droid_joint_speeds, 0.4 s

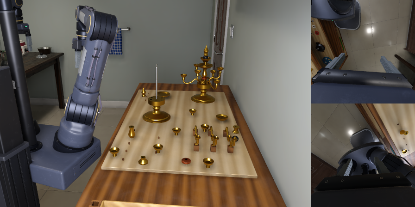R joints -28 -2 15 102 -6 98 64, 242 -97 282, -15 6 -99, -34 -94 0, 68. L joints 7 -9 10 86 -19 103 -2, 311 319 328, 0 0 -100, 0 100 0, 110. Torso joints 504. Base. Camera -794 -830 581, 87 33 -36, 35 -94 0

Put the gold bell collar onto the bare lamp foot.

[0.32, -0.62, -0.41, 0.57, 0.10, 0.00, -0.16, 0.66, 0.00, 0.00, 0.00, 0.00, 0.00, 0.00, 0.00, 0.00, 0.000, 0.000, 0.000, 0.000]
